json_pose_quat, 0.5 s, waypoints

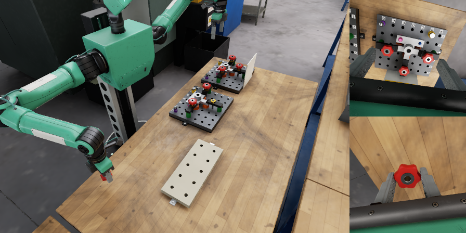R 517 -509 64, 1 0 -100, 100 -5 1, 44. L 386 451 286, 0 0 -100, -18 98 0, 110. Base. Camera 1070 -684 824, -50 54 -67, 75 66 -4
{"right": {"position": [0.517, -0.509, 0.064], "rotation": [0.002, 0.724, 0.690, 0.002], "gripper": 0.044}, "left": {"position": [0.386, 0.451, 0.286], "rotation": [0.001, 0.090, -0.996, 0.002], "gripper": 0.110}, "base": [0.000, 0.000, 0.000]}

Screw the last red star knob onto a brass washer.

{"right": {"position": [0.531, -0.404, 0.124], "rotation": [0.001, 0.607, 0.794, 0.001], "gripper": 0.034}, "left": {"position": [0.386, 0.452, 0.286], "rotation": [0.002, 0.090, -0.996, 0.003]}, "base": [0.000, 0.000, -0.001]}
